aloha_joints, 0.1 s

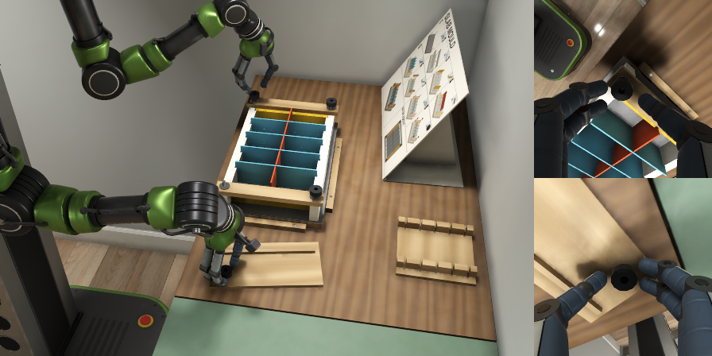R joints -1 2 100 35 -84 117, 503 -152 886, -1 -2 -100, -41 -91 2, 34, tips 0 -26 145, 12 25 147, -12 25 147. L joints 22 1 119 -9 -84 -168, 462 392 989, -5 -3 -100, 80 60 -6, 32, tips 0 25 146, 12 -24 146, -12 -24 146. Torso joints 711. Base. Camera 730 -963 1833, -13 75 -64, 99 17 0
[0.387, 0.019, 2.074, -0.153, -1.469, -2.924, 0.25, 0.000, 0.025, 0.146, 0.012, -0.024, 0.146, -0.012, -0.024, 0.146, -0.018, 0.036, 1.738, 0.610, -1.467, 2.041, 0.27, 0.000, -0.026, 0.145, 0.012, 0.025, 0.147, -0.012, 0.025, 0.147, 0.711, 0.000, 0.000, 0.000]

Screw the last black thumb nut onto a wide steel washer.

[0.387, 0.019, 2.074, -0.152, -1.469, -2.924, 0.26, 0.000, 0.024, 0.146, 0.012, -0.024, 0.146, -0.012, -0.024, 0.146, -0.018, 0.036, 1.737, 0.610, -1.466, 2.040, 0.26, 0.000, -0.023, 0.145, 0.012, 0.022, 0.147, -0.012, 0.022, 0.147, 0.711, 0.000, 0.000, 0.000]
